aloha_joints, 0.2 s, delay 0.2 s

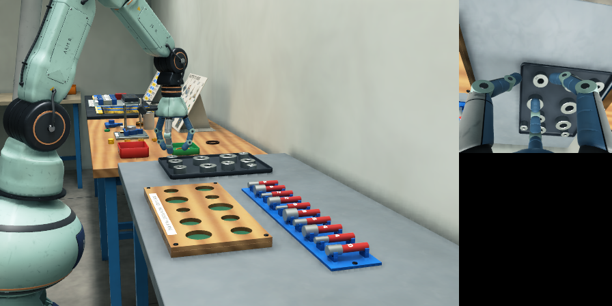R joints -30 7 119 -7 46 -31, 328 196 80, 0 0 -100, 41 91 0, 53, tips 0 -35 147, 30 17 146, -30 17 146. Torso joints 243. Base. Camera 45 -1315 380, 28 94 -20, 96 -29 0
[-0.530, 0.127, 2.074, -0.118, 0.804, -0.540, 0.37, 0.000, -0.035, 0.147, 0.030, 0.017, 0.146, -0.030, 0.017, 0.146, 0.243, 0.000, 0.000, 0.000]

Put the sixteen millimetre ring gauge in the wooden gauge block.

[-0.528, 0.122, 2.079, -0.118, 0.802, -0.543, 0.38, 0.000, -0.035, 0.146, 0.030, 0.017, 0.146, -0.030, 0.017, 0.146, 0.243, 0.016, 0.024, -0.017]
